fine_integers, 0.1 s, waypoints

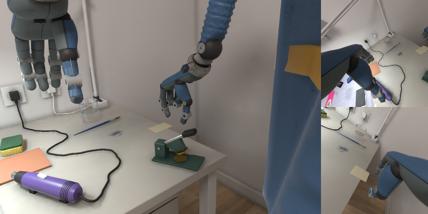R 750 -255 30, 2 2 -100, 100 3 2, 40, tips 27 29 194, 28 118 192, 11 70 120, -18 65 106. L 636 191 265, 0 0 -100, -100 0 0, 154, tips 26 17 196, 37 -167 198, 7 -168 200, -22 -169 194. Camera 46 350 399, 75 -57 -33, -62 -78 -5
74963,-25525,2999,21828,22547,415,3955,2682,2873,19412,2779,11842,19185,1054,6995,11951,-1849,6465,10637,63640,19078,26495,-22207,22204,53,15360,2641,1730,19638,3712,-16707,19849,708,-16769,19955,-2208,-16857,19366

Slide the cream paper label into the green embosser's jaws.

75722,-25043,1116,22192,22042,201,3443,2882,3273,18812,2779,11842,19085,1035,6914,11910,-1847,6415,10594,63660,19123,26488,-22213,22218,24,15360,2641,1730,19638,3712,-16707,19849,708,-16769,19955,-2208,-16857,19366
